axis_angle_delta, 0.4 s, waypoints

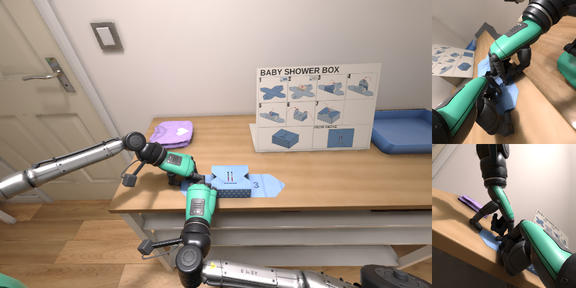R 441 163 9, 66 13 -74, 73 14 67, 0, tips 21 44 80, 17 49 125, 6 43 74, -10 40 66, -22 39 60. L 466 212 -2, 9 -5 -99, -18 98 -7, 29, tips 16 -17 107, 16 -77 107, 6 -44 74, -10 -40 66, -21 -39 60. Base. Camera 166 22 471, 72 21 -66, 24 -97 -4

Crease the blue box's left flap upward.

right position: 0.1 0.0 -0.3; rotation: 0.14 0.96 -0.26 0.1; thumb: 0.0 0.0 0.0; index: -0.1 0.0 0.0; middle: 0.0 0.0 0.0; ring: 0.0 0.0 0.1; little: 0.0 0.0 0.0
left position: -0.1 -0.7 -0.1; rotation: -0.92 0.36 -0.17 0.2; gripper: 2.8; thumb: 0.0 0.0 -0.1; index: 0.0 0.0 0.0; middle: 0.0 0.0 0.0; ring: 0.0 0.0 0.0; little: 0.1 0.0 0.0
base: 0.0 0.0 0.0
